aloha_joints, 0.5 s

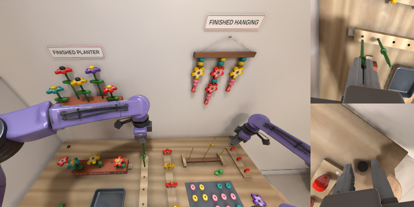R joints 114 98 55 85 -61 -87 -22, 401 -615 33, 12 8 -99, 56 -83 0, 30. L joints 119 14 73 97 -34 -94 3, 432 -27 203, 0 0 -100, -98 19 0, 6. Torso joints 713. Base. Camera 135 -20 643, 78 -18 -60, -22 -97 0
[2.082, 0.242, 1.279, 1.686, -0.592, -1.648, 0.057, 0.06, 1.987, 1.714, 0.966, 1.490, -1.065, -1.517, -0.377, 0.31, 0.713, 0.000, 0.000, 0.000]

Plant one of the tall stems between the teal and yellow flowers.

[2.289, 0.387, 1.330, 1.670, -0.277, -1.931, 0.059, 0.00, 1.987, 1.715, 0.968, 1.493, -1.066, -1.520, -0.374, 0.31, 0.713, 0.000, 0.000, 0.000]
